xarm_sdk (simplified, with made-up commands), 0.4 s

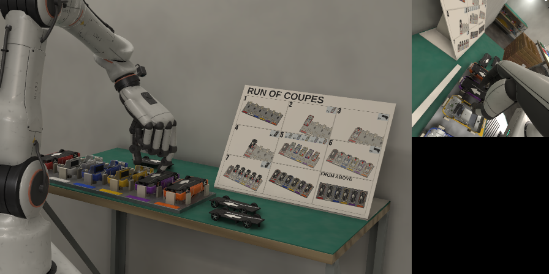R 474 238 72, -5 9 -99, 49 -86 -10, 31, tips 21 30 176, 22 103 178, 9 61 105, -14 58 92, -31 56 83. Base. Camera -260 -1224 497, 51 83 -21, 86 -51 5
arm.set_servo_cartesian([474.2, 238.3, 72.5, -174.0, -0.1, 29.7])
arm.set_gripper_position(194)
arm.move_thumb(21.1, 30.0, 176.4)
arm.move_index(21.7, 103.3, 178.4)
arm.move_middle(9.1, 61.4, 105.1)
arm.move_ring(-14.1, 57.9, 92.0)
arm.move_little(-30.8, 56.5, 83.0)
base.move(0.0, 0.0, 0.0)

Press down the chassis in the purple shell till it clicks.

arm.set_servo_cartesian([469.2, 245.9, 70.2, -172.1, -0.1, 29.6])
arm.set_gripper_position(192)
arm.move_thumb(21.3, 29.7, 176.5)
arm.move_index(21.6, 102.9, 178.4)
arm.move_middle(9.0, 61.5, 104.7)
arm.move_ring(-14.1, 57.8, 93.1)
arm.move_little(-29.7, 55.4, 84.3)
base.move(0.1, 0.0, 0.0)
